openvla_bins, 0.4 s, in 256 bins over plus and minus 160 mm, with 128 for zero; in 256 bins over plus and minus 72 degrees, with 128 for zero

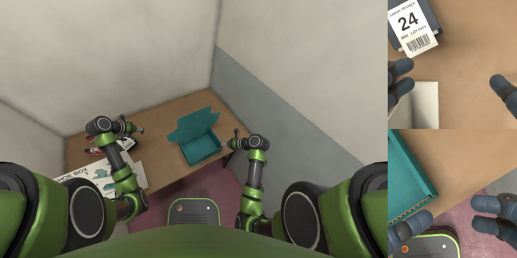R 228 97 828, 2 14 99, 100 -2 -1, 35, tips 0 -27 129, 12 25 131, -12 25 131. L -351 35 766, -15 29 95, 93 -28 23, 79, tips 0 49 146, 12 -48 147, -12 -48 147. Base. Head 0 57. Camera 892, 0 -54 -84

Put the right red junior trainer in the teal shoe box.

128 128 128 128 128 128 72 128 128 128 128 128 128 128 128 128 46 104 112 119 105 86 156 128 129 128 128 128 128 128 128 128 128 128 128 128 128
